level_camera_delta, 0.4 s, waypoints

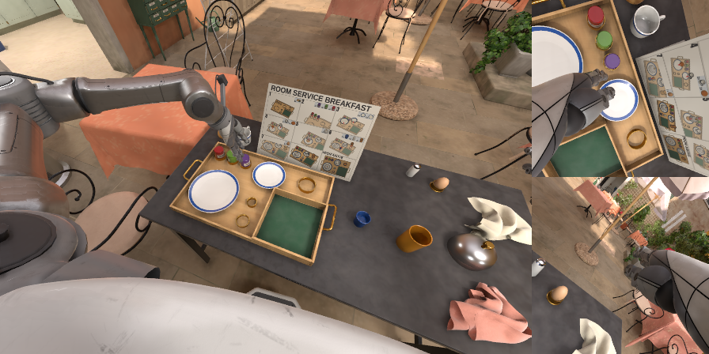R 667 448 276, 31 93 19, 38 -31 87, 38, tips 30 104 101, 29 155 105, 4 162 114, -19 156 105. L -18 458 472, 89 44 5, 44 -86 -26, 39, tips 31 -105 101, 29 -155 104, 4 -166 110, -19 -157 105. Base. Head 14 54. Camera 1523, 0 81 58, 100 0 0

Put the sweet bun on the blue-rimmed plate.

R501503408486547539499t500500500i500500500m500503495r500500500 L500500500500500500499t500500500i500500500m500500500r500501501 B500500500
